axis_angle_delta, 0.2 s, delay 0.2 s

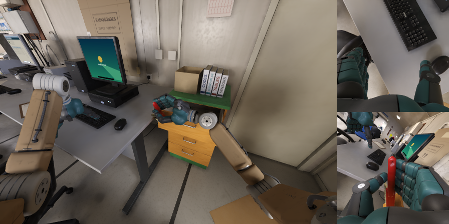R 652 -164 193, 76 64 -6, 55 -59 60, 16, tips 0 -26 180, 43 16 183, 14 16 183, -14 16 183, -43 16 183. L 751 272 140, 42 19 -89, 30 -95 -7, 156, tips 0 97 180, 43 -93 183, 14 -93 183, -14 -93 183, -43 -93 183. Head -20 33. Camera 137 -31 515, 78 -29 -55, -34 -94 0

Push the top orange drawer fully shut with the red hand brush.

right position: 5.3 -5.2 -0.9; rotation: -0.70 -0.71 -0.08 5.2; gripper: 0.1; thumb: 0.0 2.2 -0.8; index: 0.0 -1.1 -0.5; middle: 0.0 -1.0 -0.4; ring: 0.0 -1.0 -0.4; little: 0.0 -0.9 -0.4
left position: 0.0 0.0 0.0; rotation: 0.02 0.78 0.62 0.1
